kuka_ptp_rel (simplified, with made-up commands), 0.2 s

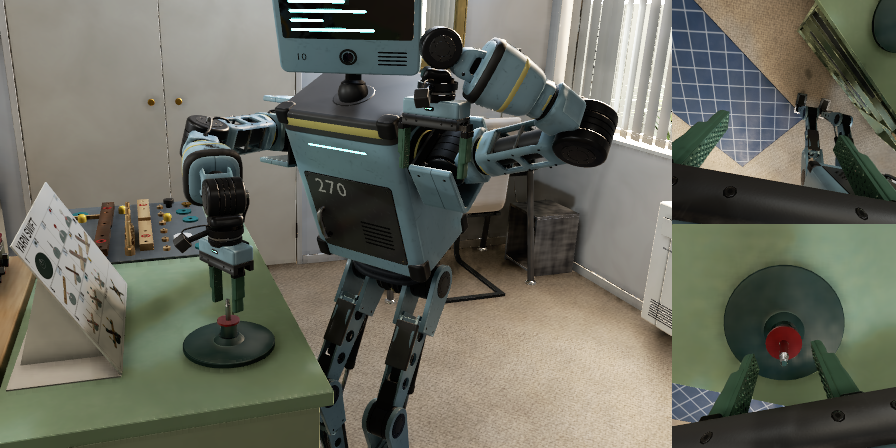R joints 119 -5 -105 58 -77 80 68, 558 55 99, 1 0 -100, -12 -99 0, 56. L joints 166 71 -101 118 -54 115 -126, 320 351 368, 0 -1 -100, 0 -100 1, 110. Torso joints 439. Base. Camera 1346 941 643, -75 -59 -31, -62 78 1

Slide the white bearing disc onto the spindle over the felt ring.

R: PTP_REL {A1 2.36, A2 2.30, A3 1.16, A4 2.96, A5 0.87, A6 1.58, A7 0.56}
L: PTP_REL {A1 -0.04, A2 -0.12, A3 -0.01, A4 -0.05, A5 0.00, A6 -0.05, A7 0.03}
